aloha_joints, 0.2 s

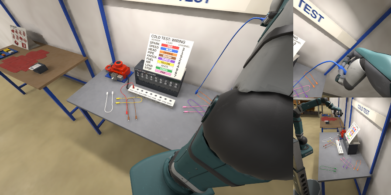R joints 53 -11 80 59 4, 348 -352 722, 19 -18 -97, 54 -81 25, 1, tips 19 35 106, 19 57 107, 7 45 63. Torso joints 747. Base. Head -15 49. Camera 16 153 856, 64 -17 -75, -26 -97 0
[0.924, -0.186, 1.388, 1.038, 0.074, 0.01, 0.019, 0.035, 0.106, 0.019, 0.057, 0.107, 0.007, 0.045, 0.063, 0.747, 0.000, 0.000, 0.000, -0.259, 0.854]

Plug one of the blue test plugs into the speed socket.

[0.755, -0.208, 1.505, 0.908, 0.085, 0.01, 0.020, 0.050, 0.098, 0.022, 0.041, 0.097, 0.007, 0.045, 0.063, 0.747, 0.000, 0.000, 0.000, -0.260, 0.855]
